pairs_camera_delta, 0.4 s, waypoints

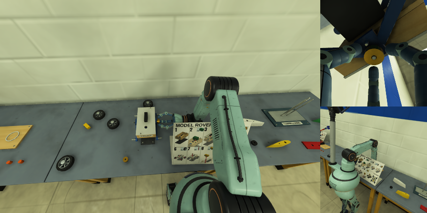R 0 99 739, -100 5 -4, 3 -25 -97, 42, tips 0 -29 147, 25 15 147, -24 14 146. Base. Camera 767, 0 -62 -78

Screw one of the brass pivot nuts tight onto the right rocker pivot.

position x=+0 y=+0 z=+0 rotation rx=+45.4 ry=-2.5 rz=+2.0 grip=+1 thumb thumb_x=+0 thumb_y=-1 thumb_z=+0 index index_x=+0 index_y=+0 index_z=+0 middle middle_x=+0 middle_y=+0 middle_z=+0
